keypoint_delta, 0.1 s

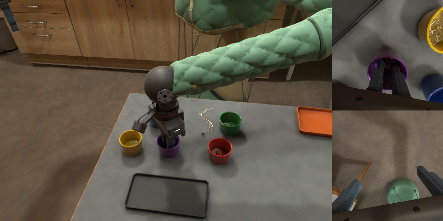R -538 380 887, 0 100 0, -50 0 87, 110. L -34 604 513, 0 100 0, -50 0 87, 16. Camera 634, -5 68 73, 100 7 0

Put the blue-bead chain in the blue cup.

R500500500 L500490500
